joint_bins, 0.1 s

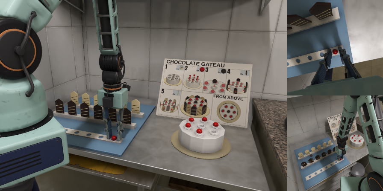R joints -22 40 4 129 -14 11 5, 357 154 837, 1 0 -100, 55 -83 0, 29. Torso joints 423. Base. Camera -16 -477 1251, 60 73 -33, 78 -63 2

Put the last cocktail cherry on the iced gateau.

128 128 128 128 128 128 128 34 128 128 128 128
